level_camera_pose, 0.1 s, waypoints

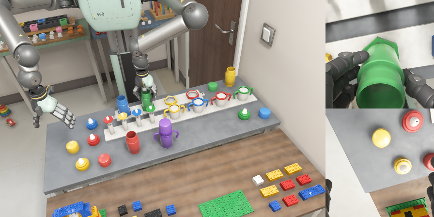R -506 720 721, 0 100 0, 100 0 4, 126, tips 0 -75 145, 23 74 147, 0 74 147, -23 74 147. L -148 850 1009, 1 100 0, -100 1 -3, 48, tips 0 35 144, 23 -22 146, 0 -31 147, -23 -23 146. Base. Camera 933, -5 68 73, 100 7 0
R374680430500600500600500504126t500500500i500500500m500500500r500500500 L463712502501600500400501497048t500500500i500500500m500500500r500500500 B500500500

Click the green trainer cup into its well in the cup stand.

L463715502500600500400500498033t500453477i500525490m500535487r500525490
